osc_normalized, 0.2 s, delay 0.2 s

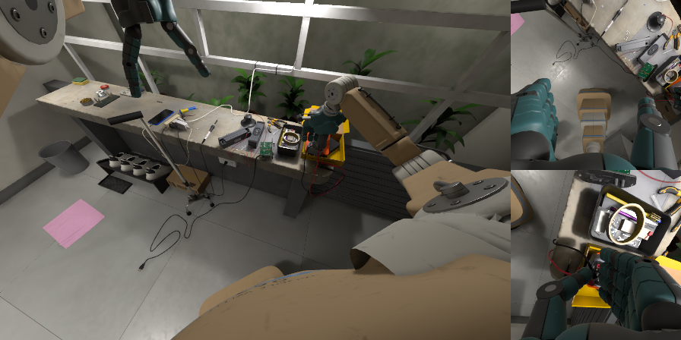R 524 -532 118, 19 -9 -98, 90 -39 21, 12, tips 0 -21 181, 43 17 184, 14 17 184, -14 17 184, -43 17 184. L 660 -33 434, 1 0 -100, 0 -100 0, 156, tips 0 97 180, 43 -93 183, 14 -93 183, -14 -93 183, -43 -93 183. Camera 101 -38 635, 57 -26 -78, -42 -91 0

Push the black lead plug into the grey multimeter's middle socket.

[0.016, -0.061, 0.018, 0.034, 0.042, -0.194, 0.70, 0.000, 0.000, 0.000, 0.000, 0.000, 0.000, 0.000, 0.000, 0.000, 0.000, 0.000, 0.000, 0.000, 0.000, 0.000, 0.000, 0.000, 0.000, 0.000, 0.000, 0.000, -1.00, 0.000, 0.000, 0.000, 0.000, 0.000, 0.000, 0.000, 0.000, 0.000, 0.000, 0.000, 0.000, 0.000, 0.000, 0.000]
